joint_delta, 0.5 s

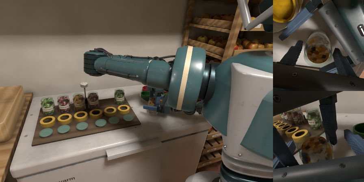R joints 61 -17 -107 64 -98 -13 -14, 342 368 58, 8 99 -11, 100 -8 0, 110. L joints 73 83 -84 126 81 -82 -11, 336 342 62, 1 0 -100, -82 -57 -1, 69. Torso joints 404. Base. Camera -413 219 506, 85 25 -45, 31 -95 5

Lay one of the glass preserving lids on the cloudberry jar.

R500500500500500501499500 L557544569530587410531500 B500500500
